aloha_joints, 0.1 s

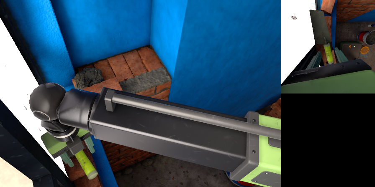R joints -51 239 3 -93 39, 506 589 275, -7 -2 -100, 22 -98 0, 55. Torso joints 917. Camera 219 539 944, 50 -23 -83, -41 -91 1
[-0.897, 0.239, 0.044, -1.627, 0.676, 0.50, 0.917]

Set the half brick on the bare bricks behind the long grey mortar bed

[-0.898, 0.239, 0.044, -1.627, 0.676, 0.50, 0.932]
